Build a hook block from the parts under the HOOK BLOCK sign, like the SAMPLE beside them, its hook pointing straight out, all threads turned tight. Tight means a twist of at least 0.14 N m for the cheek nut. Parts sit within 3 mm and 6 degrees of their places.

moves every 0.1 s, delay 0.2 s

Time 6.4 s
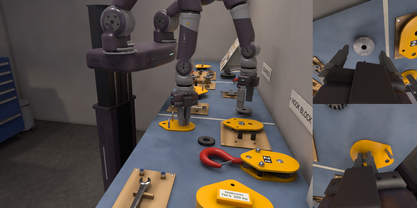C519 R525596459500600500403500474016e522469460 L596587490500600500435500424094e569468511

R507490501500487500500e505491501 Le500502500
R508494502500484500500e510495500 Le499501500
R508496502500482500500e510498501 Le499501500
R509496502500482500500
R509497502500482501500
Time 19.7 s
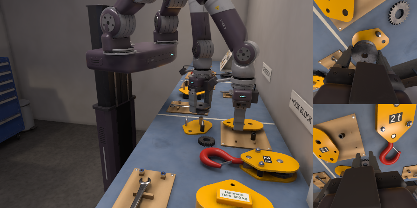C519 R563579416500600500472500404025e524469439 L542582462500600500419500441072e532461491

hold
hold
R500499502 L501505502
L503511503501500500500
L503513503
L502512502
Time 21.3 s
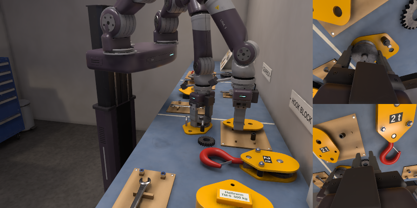C519 R564579416500600500472500404025e524469439 L543597462500600501419500441072e535474486

hold
hold
L500499502
R503499504500500500507 L500494502
R510499508 L500486502
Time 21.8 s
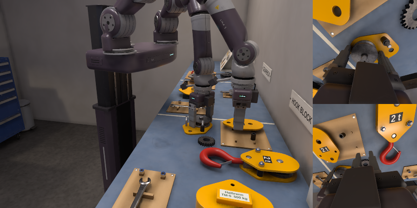C519 R563579416500600500472500404025e524469439 L543598462500600501419500441084e535474486

R520500515 L500476503
R530501521 L502465506500501500500
R534503524 L509464516500503500460
R532506523 L518473532500505500460
R524509517 L525483543500507500464
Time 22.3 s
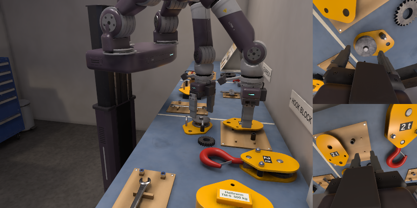C519 R574580423500600500472500404032e528472443 L544586464500600500418500442084e534465489

R511511509 L527491547501508500500
R502510503 L527496548501508500500
L527499548501509499500
R499500500 L528499548501509499500
L528500548501508500500
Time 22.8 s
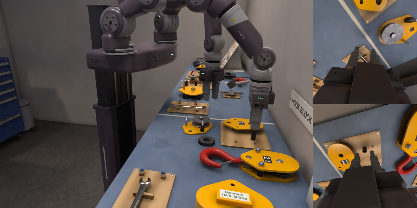C519 R582585429500600500472500404032e534481447 L558579487500600500411499454036e545454502

L528500548501508500500
L528500549501508499500
L528500550501508499500
L528499549500509499500
L528499548500509500500
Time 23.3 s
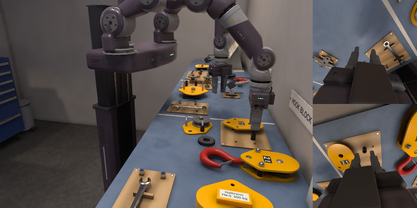C519 R582585429500600500472500404032e534481447 L573579512500600500405500468036e560453518

L528499547501508500500
L528499548501508500500
L529499549501509499500
L528500549501509499500
L528500549501508499500
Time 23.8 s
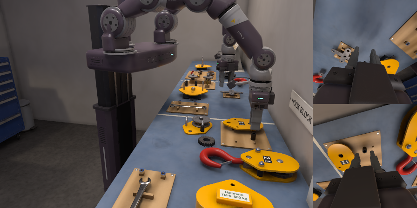C519 R582585429500600500472500404032e534481447 L588579537499600500401499484036e571453539

L527499548501508499500
L527499548501508500500
L527499548501508500500
L527499548501508499500
L527499548501509499500
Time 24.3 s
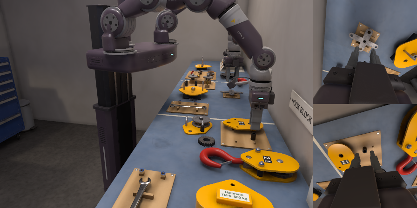C519 R582585429500600500472500404032e534481447 L603579563499600499400499500036e576456559

L527499547501509500500
L527499547501508499500
L527500547501508499500
L526500545501508500500
L525501544501508499500
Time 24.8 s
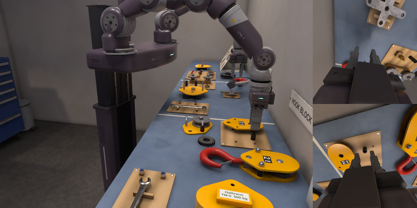C519 R582585429500600500472500404032e534481447 L618579588500600499401500515036e579463575

L522503540501507499500
L519505535501506499500
L514508525501505499500
L507512512
L501510503
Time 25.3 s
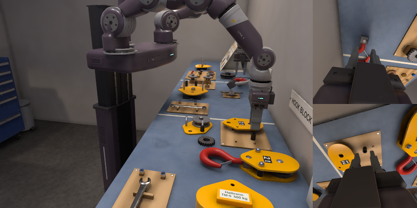C519 R582585429500600500472500404032e534481447 L631581610500600499404500528036e581477587

L499504500
hold
hold
hold
hold
R498499499
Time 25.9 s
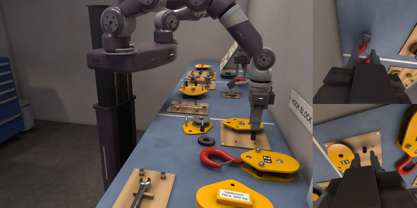C519 R582585429500600500472500404032e534481447 L632585611500600500404500529036e582483589

hold
hold
hold
R499505499
R500512500
R499517500
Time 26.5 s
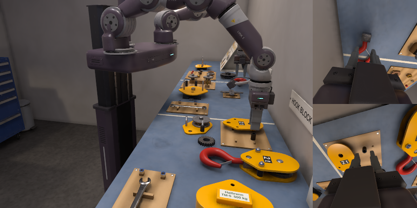C519 R582585429500600500472500404032e534481447 L632585611500600500404500529036e582483589

R500519500
R499516500
R498510500
R498505500
hold
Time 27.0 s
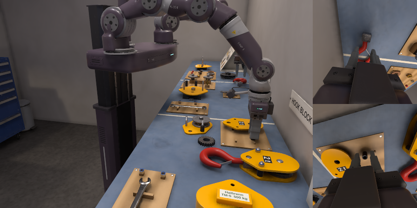C519 R583594429500600500472500404032e535488446 L632585611500600500404500529036e582483589

hold
R499499499500500500480
hold
hold
R498499500
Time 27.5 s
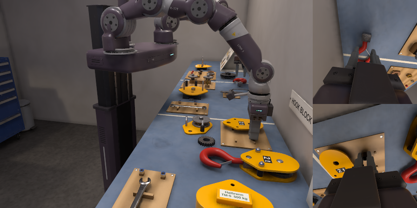C519 R582595429500600500472500404015e535490446 L632585611500600500404500529036e582483589

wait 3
R499491500
R498481500
R494469502
R487462506
R476462512500499500500
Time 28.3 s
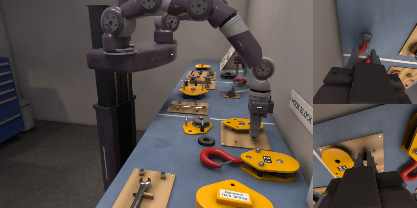C519 R582591429500600500472500404015e535486447 L632585611500600500404500529036e582483589

R466468517500498500500
R458477521501497501500
R454486523501497501500
R453493524501497501500
R453498524500497501500
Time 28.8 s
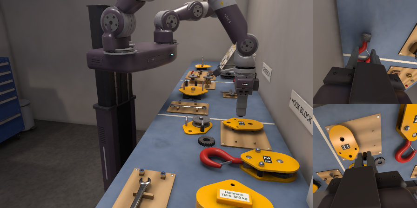C519 R569575436501600499475500403015e526464451 L632585611500600500404500529036e582483589

R453500524500498501500
R453500524501498501500
R455501523501497501500
R457503521500497501500
R462505518500498501500
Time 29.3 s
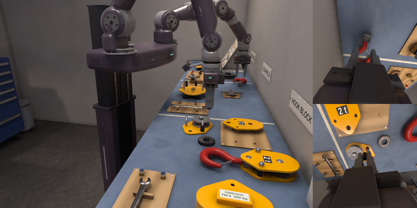C519 R544573449501600500480500402015e516452457 L632585611500600500404500529036e582483588

R469507515
R482510509501499500500
R493511503
R497507500500500500500
hold
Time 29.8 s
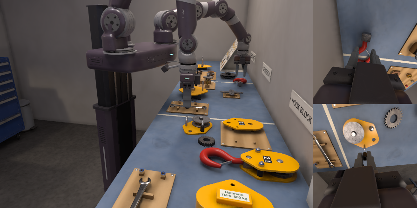C519 R527576458500600500483500401015e513451461 L632585611500600500404500529036e582483588

R498500500
hold
hold
R501506499
R502513499
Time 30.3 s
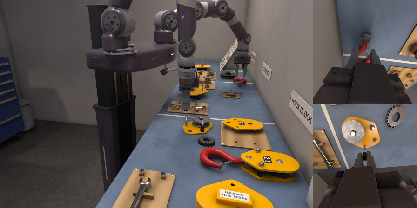C519 R527579458500600500483500401015e514453461 L632585611500600500404500529036e582483588

R500513499
R499511499 L499500500
R499511500 L498506499
R499512500 L498514498
R498517499e514516497 L498521498
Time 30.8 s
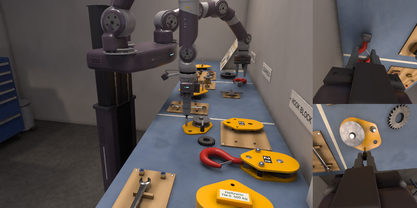C519 R527584458500600500483500401015e517458460 L632585611500600500404500529036e582483588

R498521499e518520495 L499524499
R499518499 L499521499
R499512500 L498513499500500500500
R499505500 L498504500
hold
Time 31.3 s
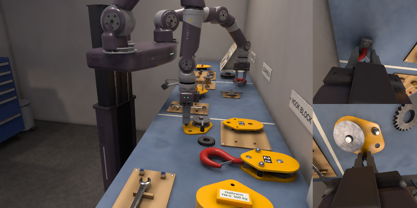C519 R527594457499600500483500401015e524467458 L632596611500600500404500529036e584492589

L499499499
L499499499500500500464
hold
hold
hold
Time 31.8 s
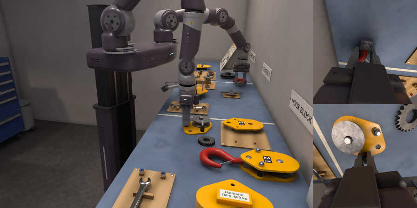C519 R527595458500600500483500401015e524468458 L632597611500600500404500529027e584494589

hold
hold
R499500499500500500510
hold
hold
hold
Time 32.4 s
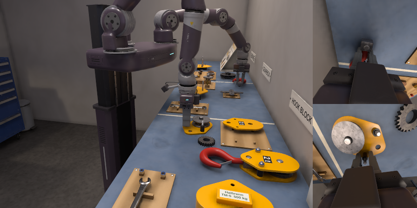C519 R528595457500600500483500401025e524468458 L632597611500600499404500529020e584494589

R498494500 L499494500
R498486500 L499485500
R497477495500498500500 L498470499
R494470485500495500500 L495456496501498499500
R488472472500491500500 L491447490501495499500
R484483458500486500500 L486445482501493500500
